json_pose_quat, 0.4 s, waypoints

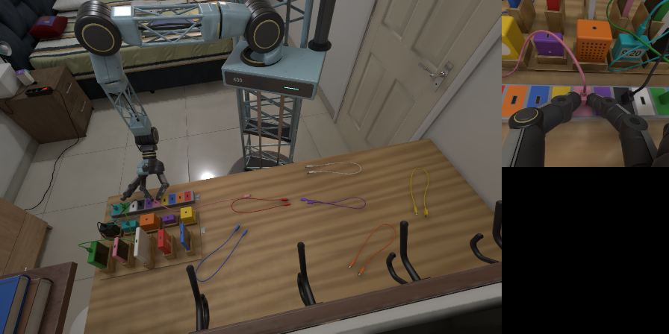R 544 -374 59, 70 29 -65, 43 -90 6, 6, tips 0 -18 175, 30 123 158, 0 11 178, -30 126 156. Camera 904 253 1016, -54 -21 -81, -31 95 -4
{"arm": {"position": [0.544, -0.374, 0.059], "rotation": [0.065, -0.884, -0.210, -0.413], "gripper": 0.006, "thumb": [0.000, -0.018, 0.175], "index": [0.030, 0.123, 0.158], "middle": [0.000, 0.011, 0.178], "ring": [-0.030, 0.126, 0.156]}}

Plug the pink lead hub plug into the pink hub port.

{"arm": {"position": [0.528, -0.380, 0.080], "rotation": [0.067, -0.884, -0.208, -0.414], "gripper": 0.010, "thumb": [0.000, -0.020, 0.174], "index": [0.030, 0.122, 0.160], "middle": [0.000, 0.014, 0.177], "ring": [-0.030, 0.125, 0.156]}}
